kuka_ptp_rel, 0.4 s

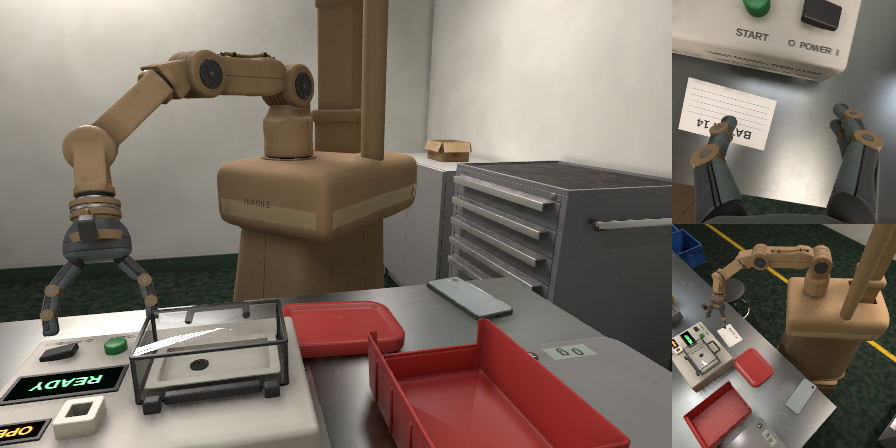R joints 1 81 47 20 48 -5, 534 77 55, 26 35 -90, 85 -53 4, 98, tips 0 -57 122, 10 56 123, -10 56 123. Torso joints 467. Camera 784 589 308, -81 -52 -26, -54 84 0

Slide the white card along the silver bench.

PTP_REL {A1 -3.48, A2 -4.87, A3 10.91, A4 0.72, A5 -4.64, A6 -2.82}
GRIP(101.8)
SET_thumb({thumb_x 0.0, thumb_y -2.0, thumb_z 0.5})
SET_index({index_x 0.0, index_y 1.6, index_z -0.2})
SET_middle({middle_x 0.0, middle_y 1.6, middle_z -0.2})
